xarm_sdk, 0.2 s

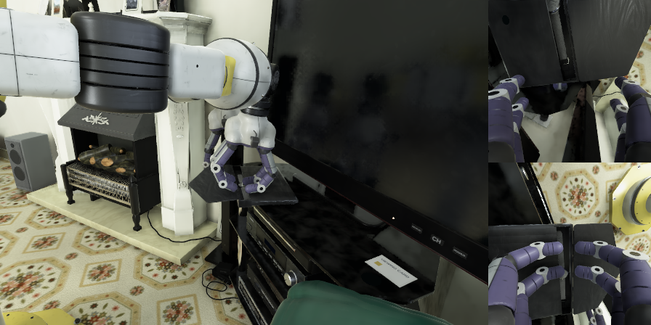R 745 144 29, -16 1 -99, -99 4 16, 23, tips 30 -25 211, 29 23 211, -29 24 211, -29 -24 211. L 773 388 20, 19 -9 -98, -95 23 -20, 202, tips 29 117 235, 29 -117 235, -29 -117 235, -29 117 235. Camera 616 -678 413, 16 93 -34, 99 -16 3
right.set_servo_cartesian([744.6, 143.9, 28.7, 171.0, 0.2, -92.2])
right.set_gripper_position(96)
right.move_thumb(29.5, -25.1, 210.6)
right.move_index(29.5, 23.3, 210.9)
right.move_middle(-29.5, 23.8, 210.7)
right.move_ring(-29.5, -24.2, 211.2)
left.set_servo_cartesian([773.4, 388.1, 20.1, -168.2, -2.3, -104.4])
left.set_gripper_position(850)
left.move_thumb(29.5, 116.8, 234.6)
left.move_index(29.5, -116.8, 234.7)
left.move_middle(-29.5, -116.7, 234.6)
left.move_ring(-29.5, 116.8, 234.5)

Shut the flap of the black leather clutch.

right.set_servo_cartesian([744.7, 144.0, 28.4, 171.0, 0.2, -92.2])
right.set_gripper_position(108)
right.move_thumb(29.5, -25.4, 210.6)
right.move_index(29.5, 25.9, 210.9)
right.move_middle(-29.5, 25.9, 210.7)
right.move_ring(-29.5, -24.9, 210.2)
left.set_servo_cartesian([771.3, 388.4, 15.0, -169.9, -1.9, -104.1])
left.set_gripper_position(813)
left.move_thumb(29.5, 116.9, 234.5)
left.move_index(29.5, -109.3, 237.0)
